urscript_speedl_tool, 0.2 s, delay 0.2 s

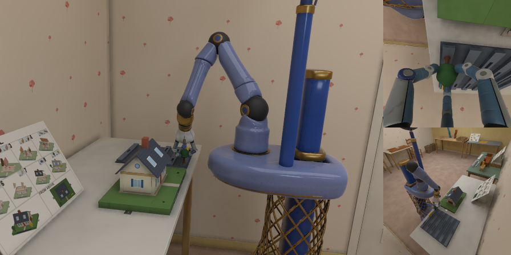R -12 469 1400, 1 92 40, -86 -20 47, 36, tips 0 -27 146, 22 12 146, -22 13 146. Base. Camera 522, 1 24 97, 100 -5 0

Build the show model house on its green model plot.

speedl(in_tool([-0.014, 0.010, -0.056, 0.00, 0.00, 0.00]), a=5)
rq_move(217)
set_thumb([0.000, 0.000, 0.000])
set_index([0.000, 0.000, 0.000])
set_middle([-0.005, -0.003, 0.004])
set_base([0.000, 0.000, 0.00])
